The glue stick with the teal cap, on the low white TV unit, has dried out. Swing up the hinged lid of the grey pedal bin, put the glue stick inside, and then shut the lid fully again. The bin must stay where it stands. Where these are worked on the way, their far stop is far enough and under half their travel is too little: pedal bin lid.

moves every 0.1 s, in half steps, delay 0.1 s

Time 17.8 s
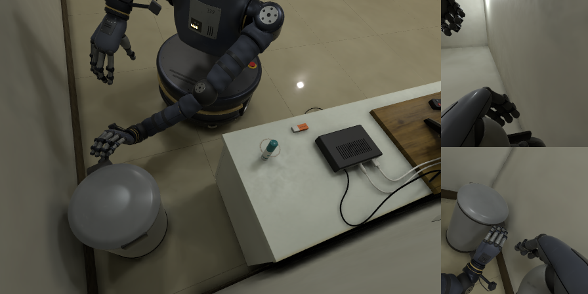C560 R445625388500600500458500409096t515488623i521606624m504606625r487607622l472604602e390596455 L427672336467495406505600493037t515479624i521427625m504427625r488426622l472424609e510658400

L514492482
L527484471e539496459
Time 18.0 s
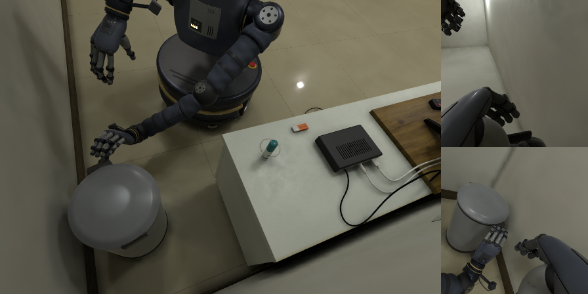C560 R445625388500600500458500409096t515488623i521606624m504606625r487607622l472604602e390596455 L427672336467495406505600493037t515479624i521427625m504427625r488426622l472424609e511658398

L525474473e543498459
L512468484502500500500e533498469
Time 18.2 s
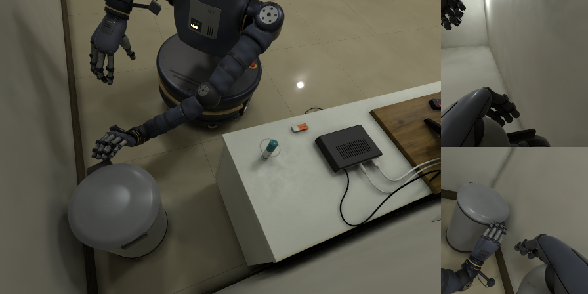C560 R445625388500600500458500409096t515488623i521606624m504606625r487607622l472604602e390596455 L430670333467495406505600493037t515479624i521427625m504427625r488426622l472424609e514658396

L504464492502498502500e523498481
L504462496502498506500e518498486
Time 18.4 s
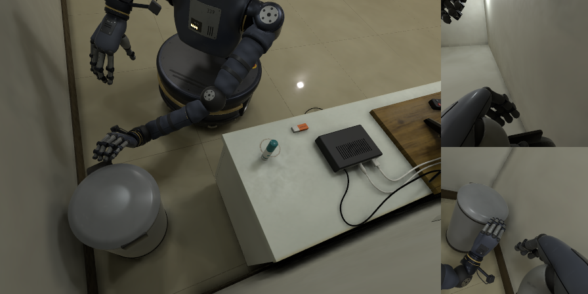C560 R445625388500600500458500409096t515488623i521606624m504606625r487607622l472604602e390596455 L432666331468496405505600494038t515480625i521427625m504427625r488426622l472424609e519657391

L506452494504498508500
L506436490504498508500
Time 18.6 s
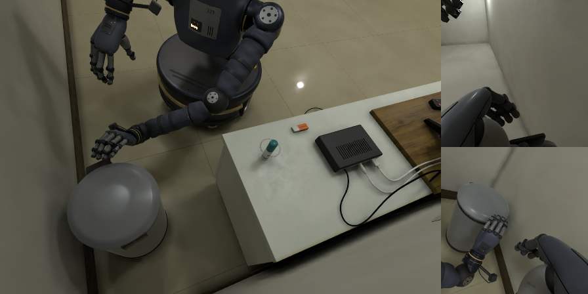C560 R445625388500600500458500409096t515488623i521606624m504606625r487607622l472604602e390596455 L432663331469496405503600495039t515481625i521427625m504427625r488426622l472424609e520657391

L510422484506496510500
L517410478508496514500
